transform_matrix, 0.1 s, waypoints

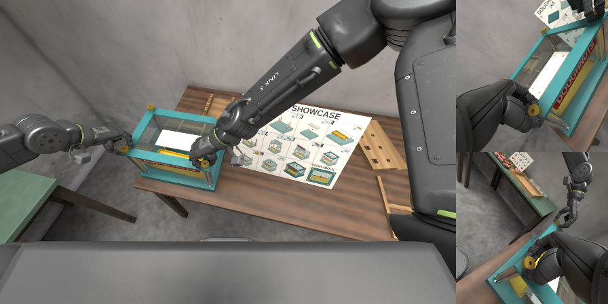R 361 71 206, 0 0 -100, -2 100 0, 18, tips 12 23 104, 20 53 105, 5 54 105, -8 34 48, -18 35 43. L 416 334 204, -1 0 -100, -85 53 1, 17, tips 15 -24 104, 19 -54 105, 5 -54 105, -8 -34 48, -18 -35 43. Base. Head 0 58. Camera 121 2 668, 52 0 -85, 0 -100 0
right matrix: -1.000 -0.018 -0.004 0.361 -0.018 1.000 0.000 0.071 0.004 0.000 -1.000 0.206; gripper: 0.018; thumb: 0.012 0.023 0.104; index: 0.020 0.053 0.105; middle: 0.005 0.054 0.105; ring: -0.008 0.034 0.048; little: -0.018 0.035 0.043
left matrix: -0.530 -0.848 -0.008 0.416 -0.848 0.530 0.004 0.334 0.001 0.009 -1.000 0.204; gripper: 0.017; thumb: 0.015 -0.024 0.104; index: 0.019 -0.054 0.105; middle: 0.005 -0.054 0.105; ring: -0.008 -0.034 0.048; little: -0.018 -0.035 0.043
base: 0.000 0.000 0.000
head: 0.000 1.018

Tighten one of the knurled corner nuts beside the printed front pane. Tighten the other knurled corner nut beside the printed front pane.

right matrix: -0.905 0.426 -0.004 0.361 0.426 0.905 0.002 0.070 0.005 -0.001 -1.000 0.206; gripper: 0.002; thumb: 0.017 0.049 0.094; index: 0.018 0.040 0.101; middle: 0.005 0.043 0.100; ring: -0.008 0.034 0.049
left matrix: -0.871 -0.491 -0.003 0.417 -0.491 0.871 0.005 0.333 0.001 0.006 -1.000 0.204; gripper: 0.002; thumb: 0.013 -0.050 0.093; index: 0.018 -0.041 0.101; middle: 0.005 -0.044 0.100; ring: -0.008 -0.035 0.047
base: 0.000 0.000 0.001
head: -0.005 1.011
